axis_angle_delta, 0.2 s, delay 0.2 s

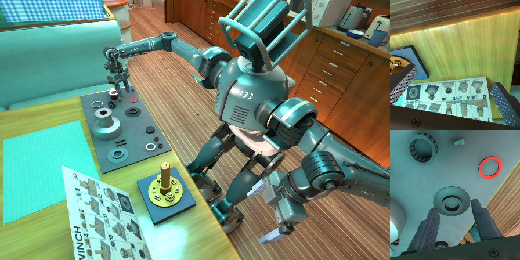R 362 -533 109, -10 19 -98, -86 -51 -1, 46. L 317 358 253, 29 -18 -94, 50 86 -1, 110. Base. Camera 630 449 772, -45 -57 -68, -83 55 9

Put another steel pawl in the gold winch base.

right position: 0.0 -7.2 -3.7; rotation: 0.82 0.53 -0.19 6.7
left position: 0.0 0.0 0.0
base: 0.0 0.0 0.0
